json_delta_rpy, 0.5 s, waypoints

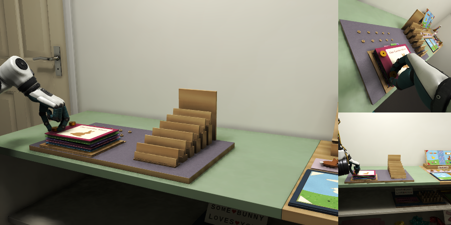R 296 -356 77, 1 0 -100, 32 -95 0, 15, tips 13 32 123, 24 61 125, 7 62 125, -10 40 62, -21 40 55. Base. Camera -793 -989 400, 95 21 -23, 21 -98 -1

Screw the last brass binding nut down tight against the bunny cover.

{"arm": {"position": {"x": 0.8, "y": -0.3, "z": -0.1}, "rotation": {"roll": -0.1, "pitch": 0.2, "yaw": -33.8}, "grip": 0.00, "thumb": {"thumb_x": 6.4, "thumb_y": 24.1, "thumb_z": -9.1}, "index": {"index_x": -1.9, "index_y": -11.5, "index_z": -4.0}, "middle": {"middle_x": -0.8, "middle_y": -13.8, "middle_z": -5.5}, "ring": {"ring_x": 0.1, "ring_y": 0.9, "ring_z": -4.6}, "little": {"little_x": -0.4, "little_y": 0.9, "little_z": -3.9}}, "base": {"forward": -0.1, "left": -0.1, "turn_left": 0.0}}
